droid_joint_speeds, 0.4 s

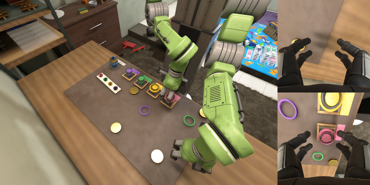R joints -52 -6 48 57 137 123 4, 344 145 93, 0 0 -100, -99 -11 0, 64, tips 19 -40 147, 18 40 147, -18 41 147, -18 -40 147. L joints 18 21 10 71 134 128 43, 537 351 91, -1 0 -100, -29 96 1, 64, tips 19 40 146, 18 -40 146, -18 -40 147, -18 39 146. Torso joints 793. Base. Camera 697 276 606, -42 -40 -81, -66 75 -3

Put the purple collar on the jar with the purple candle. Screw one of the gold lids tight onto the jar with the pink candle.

[0.41, 0.21, -0.08, -0.25, 0.11, -0.18, -0.84, 0.46, 0.000, 0.000, 0.000, 0.000, 0.000, 0.000, 0.000, -0.006, 0.000, 0.000, 0.000, 0.000, -0.28, 0.23, -0.20, -0.23, 0.21, -0.34, 0.74, 0.49, 0.000, 0.000, 0.000, 0.000, 0.000, 0.000, 0.000, 0.000, 0.000, 0.000, 0.000, 0.000, 0.000, 0.000, 0.000, 0.000]
